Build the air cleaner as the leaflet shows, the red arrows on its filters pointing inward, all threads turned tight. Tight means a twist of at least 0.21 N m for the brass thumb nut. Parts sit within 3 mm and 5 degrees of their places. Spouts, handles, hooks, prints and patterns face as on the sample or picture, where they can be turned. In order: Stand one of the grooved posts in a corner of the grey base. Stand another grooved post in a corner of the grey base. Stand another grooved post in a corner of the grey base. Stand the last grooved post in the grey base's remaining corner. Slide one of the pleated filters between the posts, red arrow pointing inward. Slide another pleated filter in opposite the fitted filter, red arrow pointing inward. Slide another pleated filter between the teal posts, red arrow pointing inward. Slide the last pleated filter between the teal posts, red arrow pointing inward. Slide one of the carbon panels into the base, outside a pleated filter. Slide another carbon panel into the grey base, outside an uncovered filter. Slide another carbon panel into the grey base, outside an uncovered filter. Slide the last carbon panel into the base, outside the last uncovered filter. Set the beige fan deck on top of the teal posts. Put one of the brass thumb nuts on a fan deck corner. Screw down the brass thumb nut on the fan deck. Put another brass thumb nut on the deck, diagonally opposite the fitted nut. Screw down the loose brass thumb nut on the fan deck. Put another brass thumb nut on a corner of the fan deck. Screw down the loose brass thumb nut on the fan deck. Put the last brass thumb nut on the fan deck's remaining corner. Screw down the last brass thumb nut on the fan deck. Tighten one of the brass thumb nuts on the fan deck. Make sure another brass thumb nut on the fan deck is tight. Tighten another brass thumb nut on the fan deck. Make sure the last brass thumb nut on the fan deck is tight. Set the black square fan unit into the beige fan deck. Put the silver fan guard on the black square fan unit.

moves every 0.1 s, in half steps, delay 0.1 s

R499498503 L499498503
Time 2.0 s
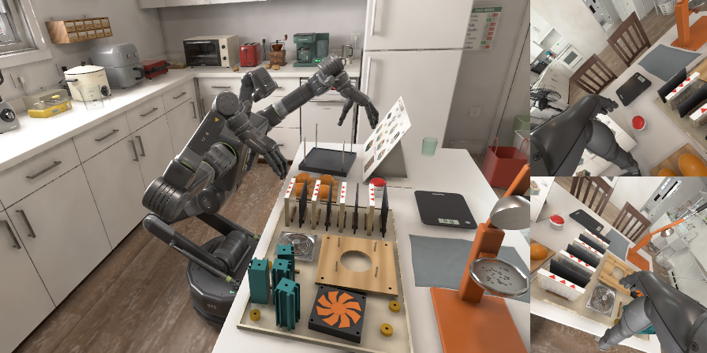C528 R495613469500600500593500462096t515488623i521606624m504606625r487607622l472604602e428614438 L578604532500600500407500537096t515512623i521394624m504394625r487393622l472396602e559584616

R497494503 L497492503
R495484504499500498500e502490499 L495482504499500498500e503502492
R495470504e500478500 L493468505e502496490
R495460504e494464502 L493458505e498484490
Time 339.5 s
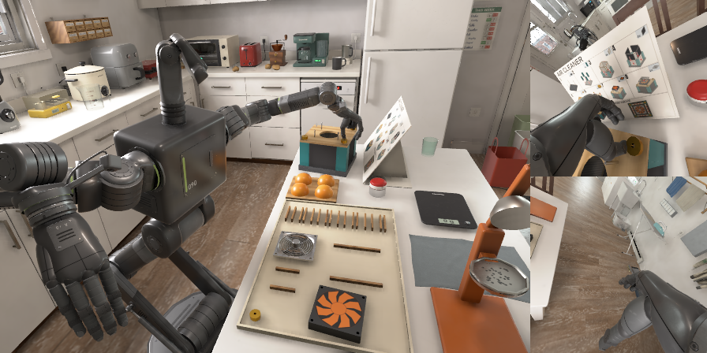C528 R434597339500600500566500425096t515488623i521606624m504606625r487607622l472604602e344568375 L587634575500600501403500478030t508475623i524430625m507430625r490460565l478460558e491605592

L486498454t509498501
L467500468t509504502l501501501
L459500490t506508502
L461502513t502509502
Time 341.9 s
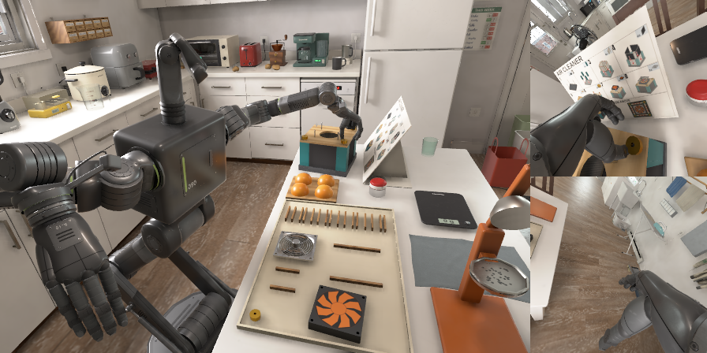C528 R434597339500600500566500425096t515488623i521606624m504606625r487607622l472604602e344568375 L586635575500600500403500478039t504484624i524430625m507430625r490460566l479461560e490605592

L490498453t512489500
L470498460t515495501
L456500481t514505503
L450506508t509511503
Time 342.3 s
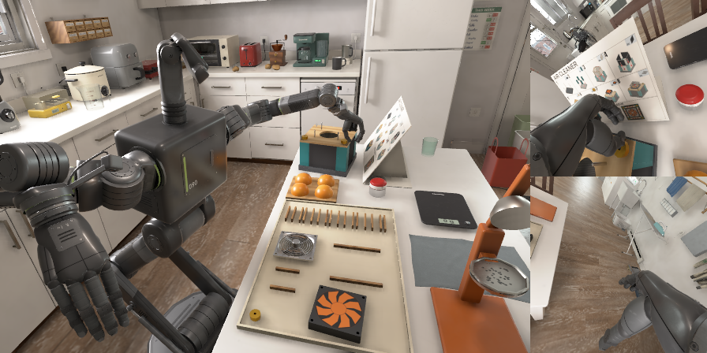C528 R434597338499600500566500425096t515488623i521606624m504606625r487607622l472604602e344568376 L583634568500600501402501478019t518464622i524430625m507430625r490460566l479461560e488607592

L460506519t503513503
L479506515t499513503e480520501
Lt496508501
Lt495501500
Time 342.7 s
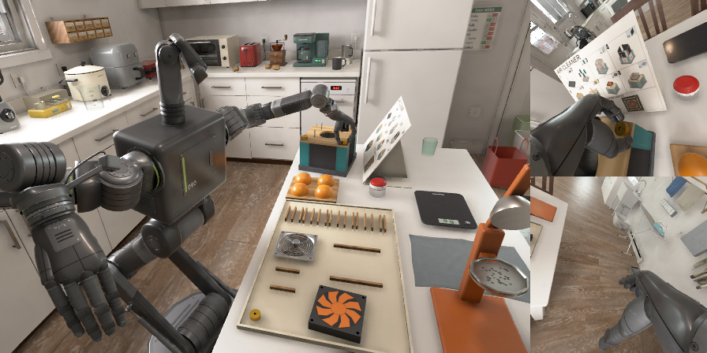C528 R434597339500600500566500425096t515488623i521606624m504606625r487607622l472604602e344568375 L577635571500600500403500477034t520479625i524430625m507430625r490460566l479461560e483611592

Lt495498499
hold
hold
L511494517
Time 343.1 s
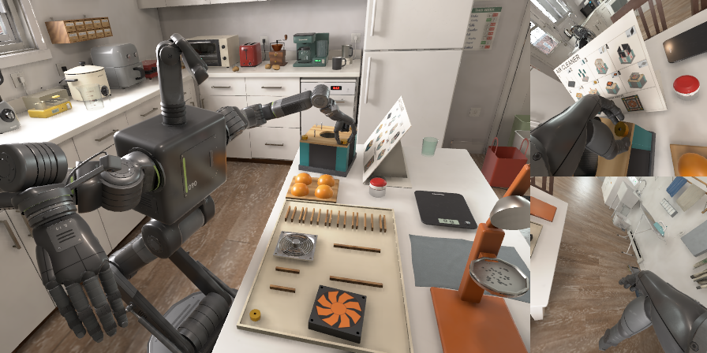C528 R434597338500600500566500425096t515488623i521606624m504606625r487607622l472604602e344568375 L577635571500600500403500478032t516477624i524430625m507430625r490460566l479461560e484610592

L522492532
L535492531
L542496514
L542498491t501496500
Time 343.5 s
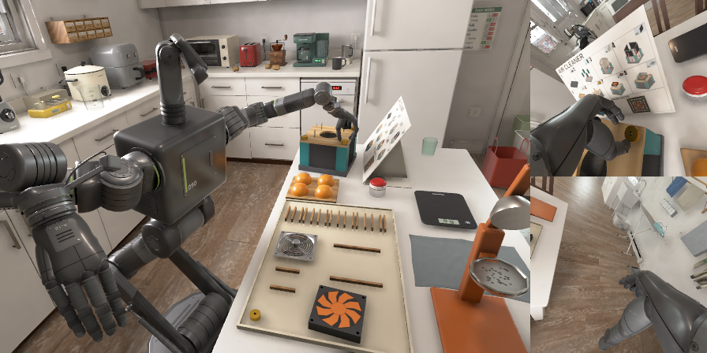C528 R434597339500600500566500425096t515488623i521606624m504606625r487607622l472604602e344568375 L583634577500600500403500477035t513480624i524430625m507430625r490460566l479461560e487608592

L534498473t502495500
L516498459t504495500
L497500454t508497500
L475500460t509502501e487518501
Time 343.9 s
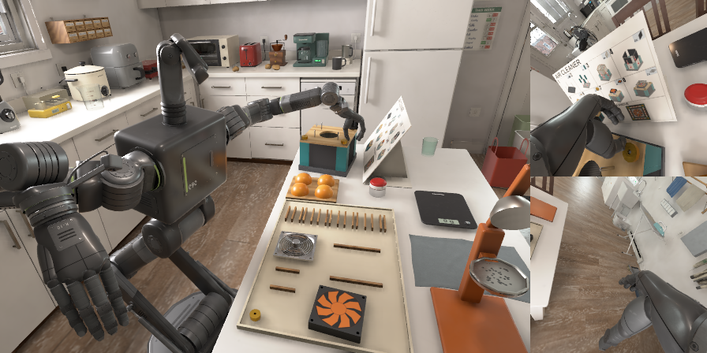C528 R434597339499600500566500425096t515488623i521606624m504606625r487607622l472604602e344568375 L587634571500600500403500478025t512470623i524430625m507430625r490460566l479461560e491604592

L461500478t507506502e475526503
L458500503t503509502
L465502523t499509501
L486502535t497506500
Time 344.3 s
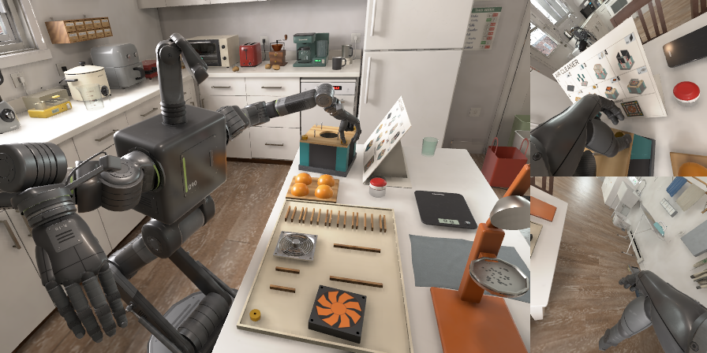C528 R434597338500600500566500425096t515488623i521606624m504606625r487607622l472604602e344568376 L580634570501600500403501478031t522476625i524430625m507430625r490460566l479461560e486609592

L506500539t494504500
L529500537t493501500
L543500528t493497500
L550498498t495494499
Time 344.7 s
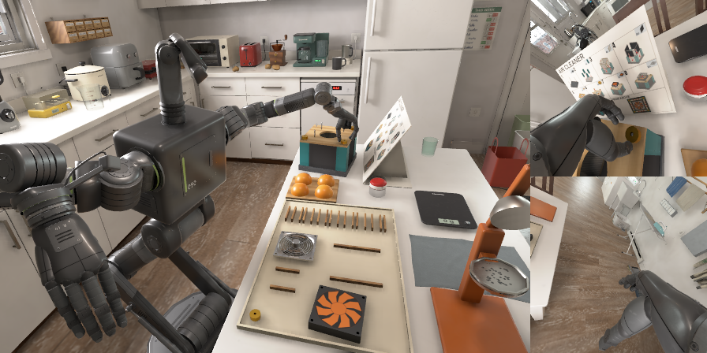C528 R434597338500600500566500425096t515488623i521606624m504606625r487607622l472604602e344568375 L583634578500600500403500477037t515482625i524430625m507430625r490460566l479461560e487607592

L545498468t499495499e538480491
L521498446t501497500
L493498441t503498500
L464498454
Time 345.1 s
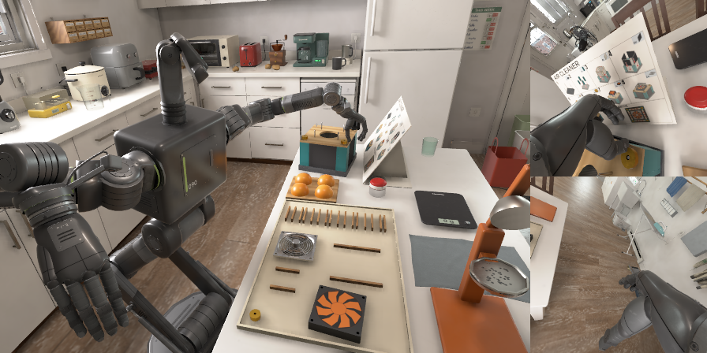C528 R434597338500600500566500425096t515488623i521606624m504606625r487607622l472604602e344568375 L587634568500600501403500478031t514476624i524430625m507430625r490460566l479461560e492604591

L449498478t501501500
L450502508
L460506530
L479504526
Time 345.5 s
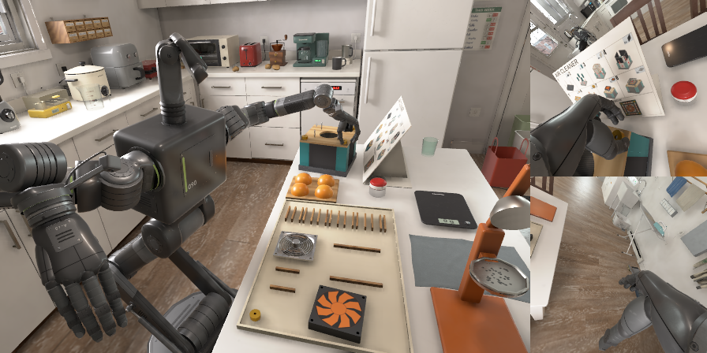C528 R434597338500600500566500425096t515488623i521606624m504606625r487607622l472604602e344568375 L578635570501600500403501477032t515477624i524430625m507430625r490460566l479461560e485609592

hold
hold
L501500498
hold
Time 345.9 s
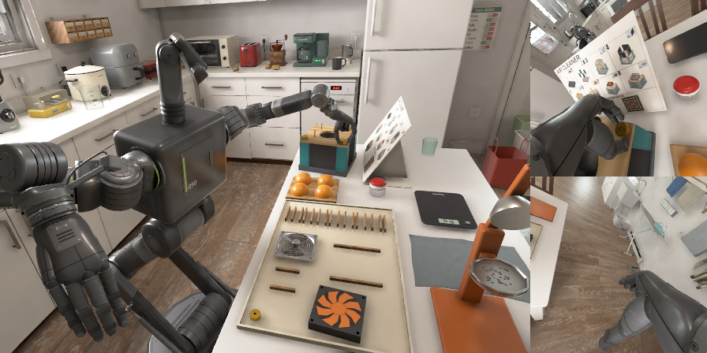C528 R434597338500600500566500425096t515488623i521606624m504606625r487607622l472604602e344568375 L577635571500600500403500477032t515477624i524430625m507430625r490460566l479461560e483610593

hold
hold
hold
L503500497500502500500t500498500i500503500m500503500
Lt500492500i500505500m500505500
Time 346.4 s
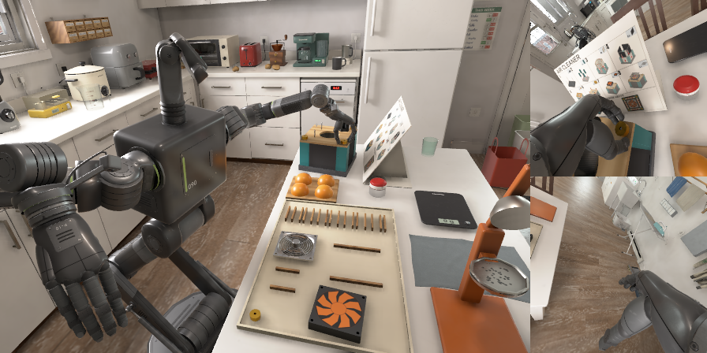C528 R434597338500600500566500425096t515488623i521606624m504606625r487607622l472604602e344568375 L577635571500600500402500478031t515477624i524430625m507431625r490460566l479461560e483610593

L501500496500502500500t500490500i500505500m500505500
L501500498500502500500t500496500i500505500m500505500
L501500498500506500500t500502500i500505500m500501500
L503500499500514500500t501496499i500502499m500502499e496510499
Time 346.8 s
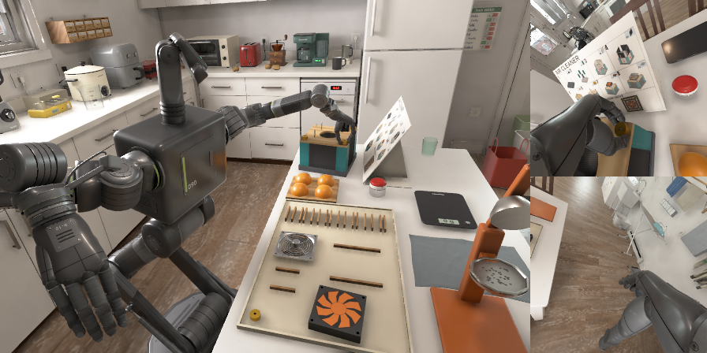C528 R434597338500600500566500425096t515488623i521606624m504606625r487607622l472604602e344568375 L577635571500600500402500481023t515473625i524436626m507434626r490460566l479461560e483610593

L501500498500538500500t501489498i499503499m499505498r500500498l500500498
L501500498500566500500t501484496i499505498m499507497r500500497e492514499
L501498498500582500500t500488497i499504499m500505498l501500497
L503498499500584500500r500500497e514498497
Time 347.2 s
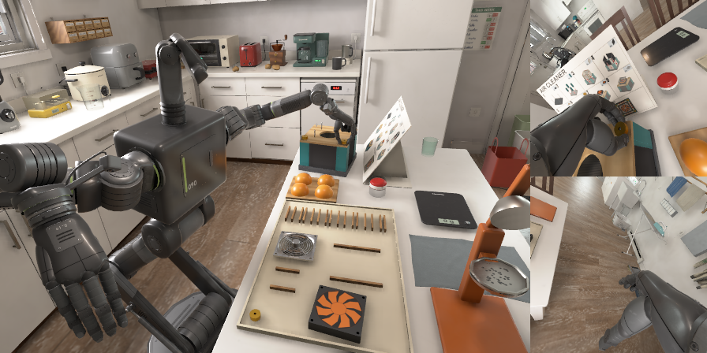C528 R434597338500600500566500425096t515488623i521606624m504606625r487607622l472604602e344568375 L577635571500600500403500526019t516470624i524436625m506435625r490460563l479461557e482612592

L503498499500586500500t499488497i499505499m500506498r500500497l501499497
L503498499501584498500t499486496m500507498e534484494
L503500499501584498500t499484495i499506498m500507497r500500497l500500498
L503498497501584498500l500500498
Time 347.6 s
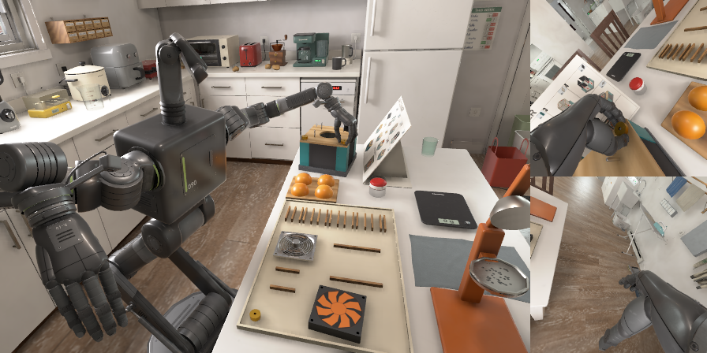C528 R434597338500600500566500425096t515488623i521606624m504606625r487607622l472604602e344568375 L577635571500600500434500575019t516470624i523437625m506435625r490460560l479460554e489608591

L503498497502586501500r500499497l500500498
L503498497502586501500l500499498
L503498499502586501500
L503498497500580500500
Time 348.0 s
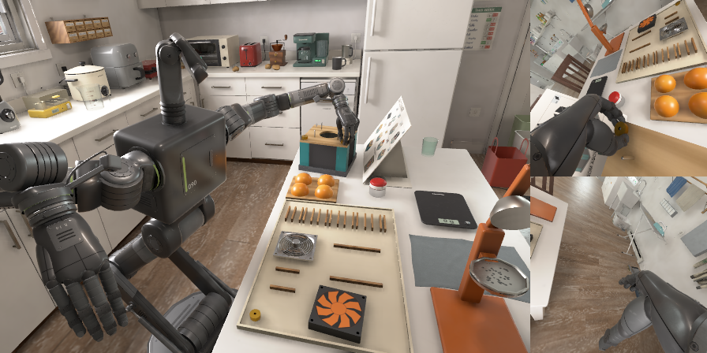C528 R434597338500600500566500425096t515488623i521606624m504606625r487607622l472604602e344568375 L577635571500600500487500599019t516470624i524436625m506435625r490459557l479460552e501596588

L501498496500552500500t498485495r499499499l500499499
hold
L501498496
Lt497485495r500498499
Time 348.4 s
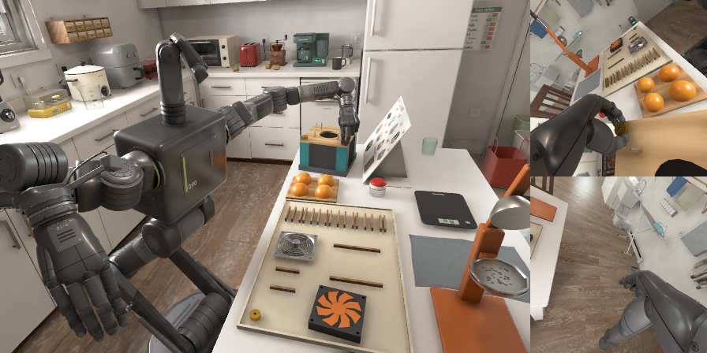C528 R434597339500600500566500425096t515488623i521606624m504606625r487607622l472604602e344568375 L577635571500600499503501600019t516470624i524436625m507435625r490459556l478459551e507591585

hold
Lt498492498i500503499m500504499r500499500
L502498494502498501500t501500500i500499500m500501500r500501500
Lt500501500m500499500
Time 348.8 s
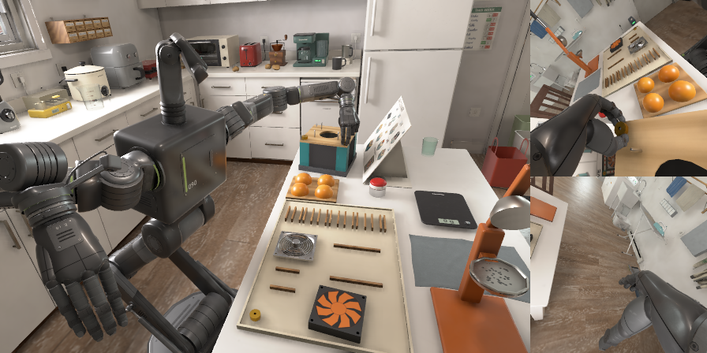C528 R434597339500600500566500425096t515488623i521606624m504606625r487607622l472604602e344568375 L577635571500600499503501600021t516471624i524436625m507435625r490458556l478459551e507591585

L501496496502496501500t500501500i500498500m500498500r500501500
L501496498502474501500t499501500i500498500m500497500
L501498498502436501500t500502500i500497500m500497500
L499500497500406500500t500503499i500497500m500497500
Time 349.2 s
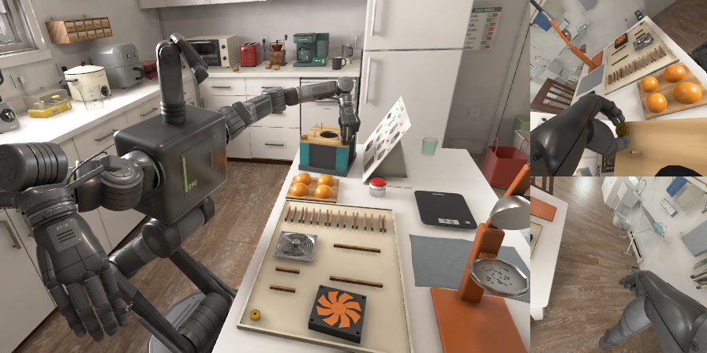C528 R434597338500600500566500425096t515488623i521606624m504606625r487607622l472604602e344568375 L578635571500600501474499597027t516474625i524433625m507432625r490458556l478459551e502596588

L499498497500396500500
L501498498500394500500t500501500
L501498498500394500500t499501500i500499500r500502502l500500502e432544514
L501498496498394499500i500499500r500501506l500501503
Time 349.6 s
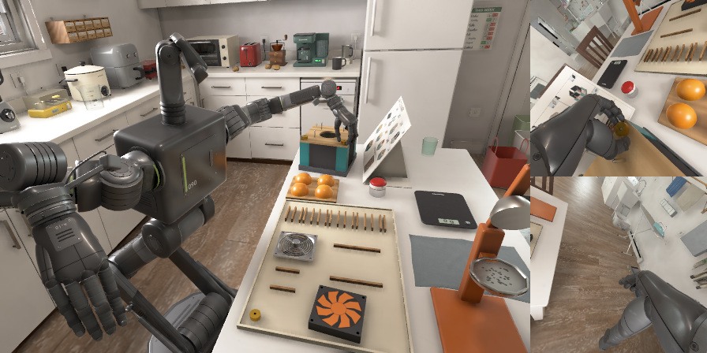C528 R434597339500600500566500425096t515488623i521606624m504606625r487607622l472604602e344568375 L577635571500600501421499561031t516476624i524431625m507430625r490459557l478459551e487607592

L501498496498394499500i500499500r500500505l501502506
L501498496500392500500r500500504e481496505
L501500498500392500500l500500503
L503500499500392500500r500500502l500500502e525484497
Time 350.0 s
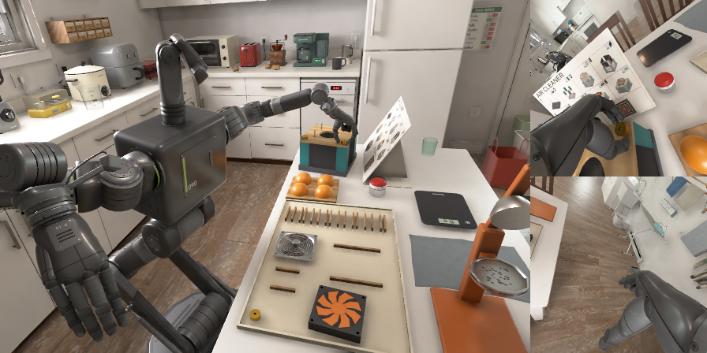C528 R434597338500600500566500425096t515488623i521606624m504606625r487607622l472604602e344568375 L577635571500600500402500481032t516477624i524430625m507430625r490460563l478460557e482607594

L503500499500394500500r500500502l500500502
L503498497500394500500r500500502
L503500499500392500500r500500502
L503498499500414500500r500500502
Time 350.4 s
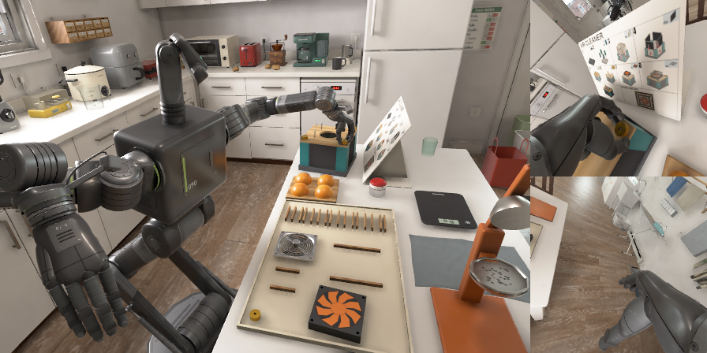C528 R434597338500600500566500425096t515488623i521606624m504606625r487607622l472604602e344568375 L578635571501600500439501421031t516477624i524430625m507430625r490460565l478461559e493600591

L501498498502454501500
hold
L500500500499498502500
hold
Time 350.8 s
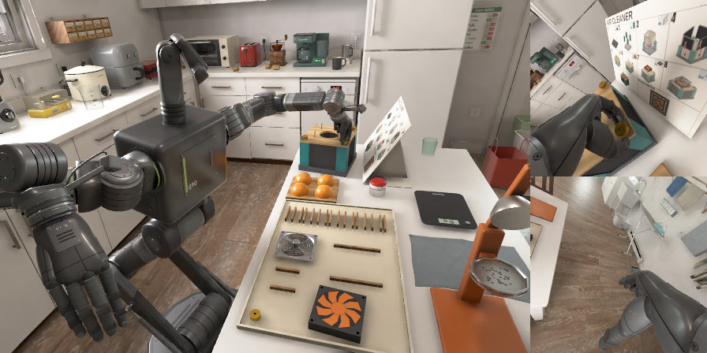C528 R434597338500600500566500425096t515488623i521606624m504606625r487607622l472604602e344568376 L577635571501600500449500414031t516477624i524430625m507430625r490460566l478461559e497597590

hold
hold
hold
L501500498t499495500i500505500m500505500
L500502500500502500500t499490500i500510500
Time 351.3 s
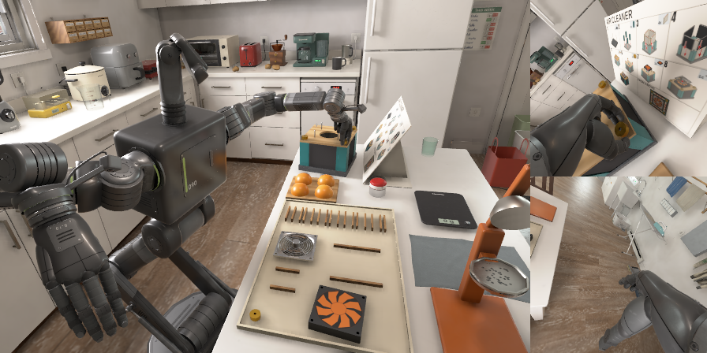C528 R434597338500600500566500425096t515488623i521606624m504606625r487607622l472604602e344568375 L577635571500600500449500414031t515477624i524430625m507430625r490460566l478461559e497597590

Li500504500m500505500
L501500498500504500500t500502500m500505500
L501500498500506500500t500499500i499502500m500501500
L501500498500512500500t502483495i498511497m499508496r500500498l501500499
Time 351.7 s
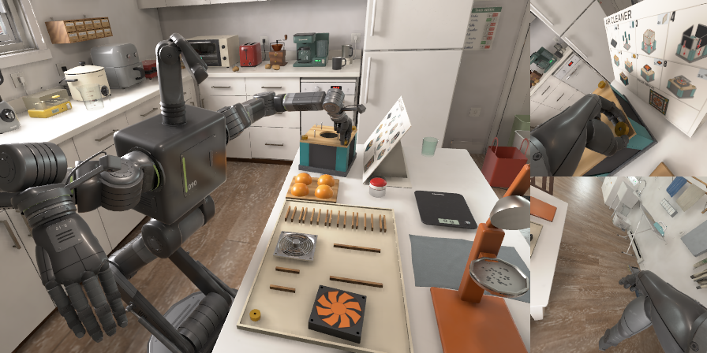C528 R434597338500600500566500425096t515488623i521606624m504606625r487607622l472604602e344568375 L577635571501600500447500415023t515473625i524434625m507435626r490460566l478461559e496597590

L501500498500534500500t503469488i498517494m499513493r500500497l501500497e474526507
L501500498502558501500t503469488i498517494m499513494r500500497
L501498498500572500500t503469487m500513494r500500497l500500497
L501498498500574500500t503469486i496516494m500514494r500500497
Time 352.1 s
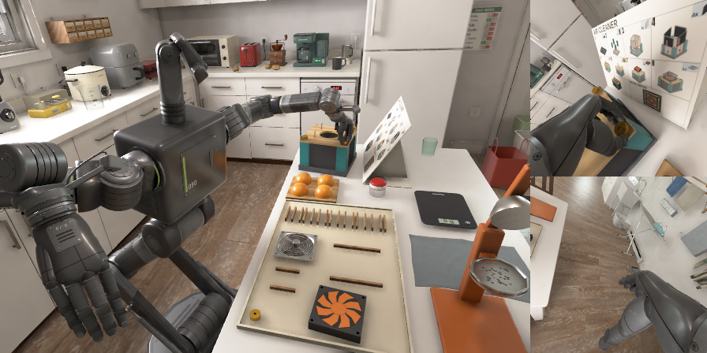C528 R434597338500600500566500425096t515488623i521606624m504606625r487607622l472604602e344568375 L577636571500600500426500433018t515470624i525437625m506437624r490460563l479460556e489603592

L501498498500574500500t504465484i496519493m500516493r500500497l500500498
L503498499501572498500t504464482i496520492m499517492r500500497l501499498e464524505
L503498499501574498500t504463482i496521492l501499498
L503498499500574500500i496520492r500499497l500499498
